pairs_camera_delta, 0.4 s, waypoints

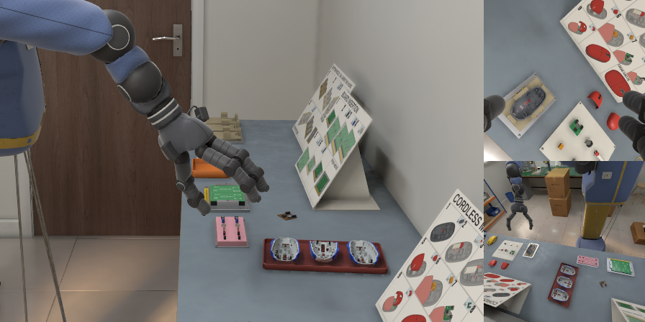R -25 65 1467, 58 77 26, 65 -25 -72, 127, tips 0 -77 177, 15 73 178, -15 73 178. Base. Camera 1554, 2 -96 -29

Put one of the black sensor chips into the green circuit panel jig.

position x=-7 y=-12 z=+86 rotation rx=-16.5 ry=-25.5 rz=-6.6 grip=-28 thumb thumb_x=+0 thumb_y=+11 thumb_z=+0 index index_x=+0 index_y=-19 index_z=+0 middle middle_x=+0 middle_y=-19 middle_z=+0 | base forward=+0 left=+0 turn_left=+0.0
